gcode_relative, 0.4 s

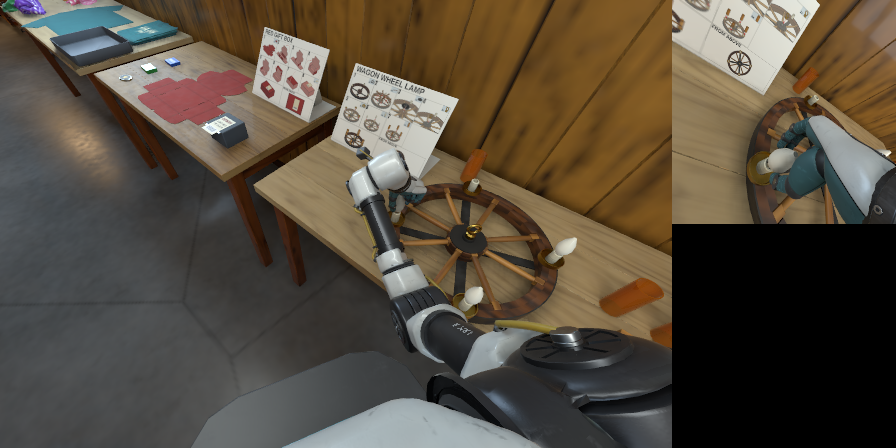R 514 -387 917, 1 0 -100, 34 -94 0, 36, tips 14 20 124, 23 71 125, 7 72 125, -10 42 57, -22 42 52. Base. Camera 67 -29 1503, 58 -21 -78, -34 -94 0

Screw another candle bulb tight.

G91 G1 X0.2 Y0.1 Z0.0 A-0.2 B0.3 C44.1 S36.4
M100 (ring) -0.3 -0.3 3.1
M100 (little) 1.0 -2.4 5.5
